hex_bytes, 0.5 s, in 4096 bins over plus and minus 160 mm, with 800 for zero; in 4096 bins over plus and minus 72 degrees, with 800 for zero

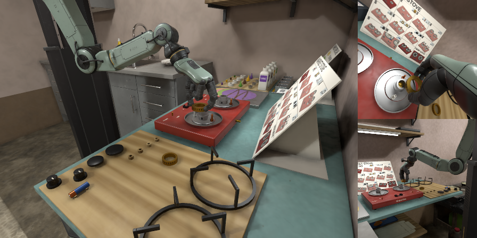R 65 241 631, 0 100 0, 78 0 -62, 52, tips 20 20 149, 31 92 150, 8 91 150, -14 52 68. Base. Camera 373, -2 43 90, 100 4 0

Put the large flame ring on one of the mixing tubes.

DF077B7B78087FC9C2ADE800800800800800800800800800800800800800800800
